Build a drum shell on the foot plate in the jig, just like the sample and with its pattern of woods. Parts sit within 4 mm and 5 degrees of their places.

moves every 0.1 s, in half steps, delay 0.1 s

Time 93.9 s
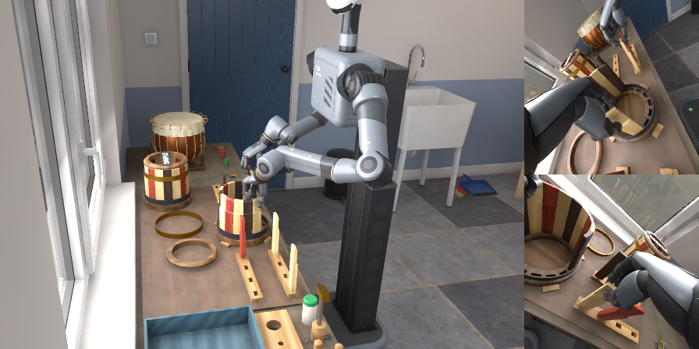C523 R496697713500600500403500476005t517537623i525559624m506559624r486543557e585643781 L502700647500600501554501416026t517474623i525432625m506432624r487460566e589637579

R501436497500496500500 L500498500
R501442491500486500500 L500486500
R499458481500472500500 L500470500
R496478469498452501500 L499458498500498500500e504494494
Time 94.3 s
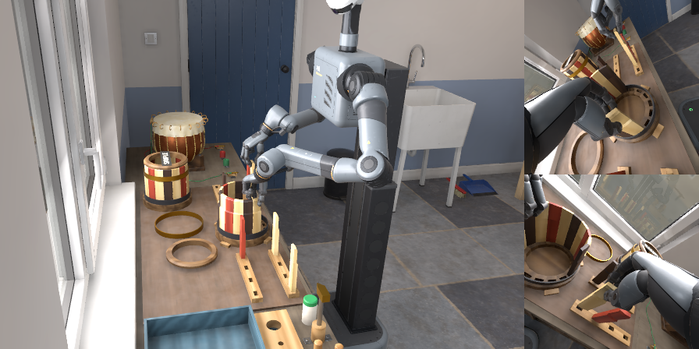C523 R496686711500600500406500466005t517537623i525559624m506559624r486543557e581641785 L502696647500600501554501416026t517474623i525432625m506432624r487460567e589636578

R496492458498434501500e416470554 L498452494500494500500
R496498448498426501500e393468551 L493466483500480500500
R494500440498422501500 L487486469500464500500
R495502435498420501500 L483498455500450500500
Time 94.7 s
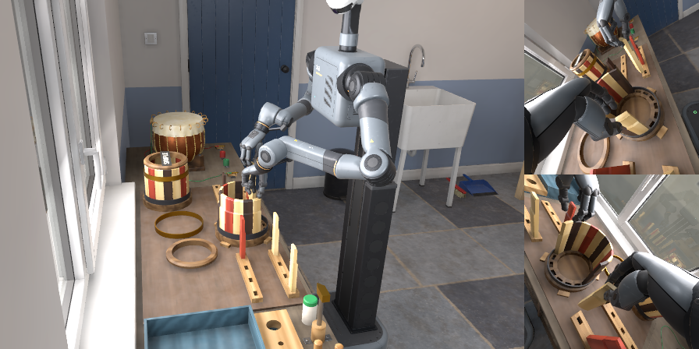C523 R495685699498600499443498418005t517537623i525559624m506559624r486543557e559635795 L500689642500600501570501428026t517474623i525432625m506432624r487460567e592636578

R495500435498422501500 L481500443500440500500
R494500440496430500500 L479502439499434498500
R496500448496440500500 L479502439497432499500
R495502461497460499500 L480504441497432499500
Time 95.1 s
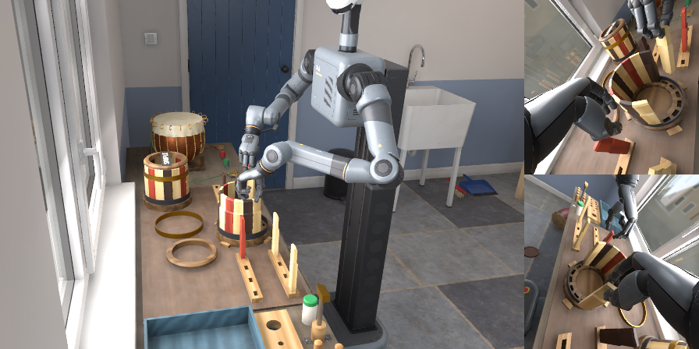C523 R495686687499600497484497401005t517537623i525559624m506559624r486543557e534630793 L496689631500600501593500464026t517474623i525432625m506432624r487460567e601642586

R497502471499478498500 L480510441498434501500
R499502483 L481522445498438501500
R500500494498498501500 L484530450497442499500
R499500498t507533483m500481490 L487528464497458499500
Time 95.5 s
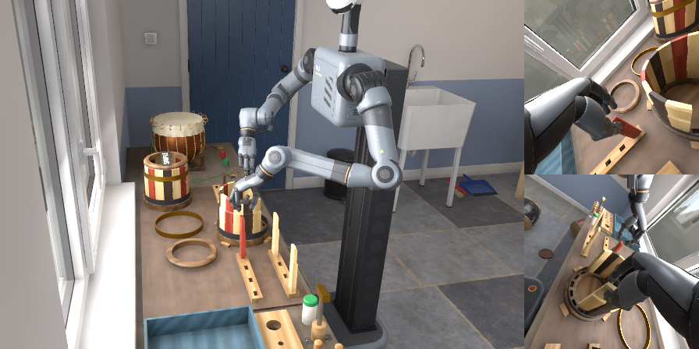C523 R494686683499600496494496400005t517537623i525559624m506559624r486543557e529630790 L491694618500600501599500514026t517474623i525432625m506432624r487460567e603650598

L492522480498474501500
R500500500 L496512491500488500500
hold
hold
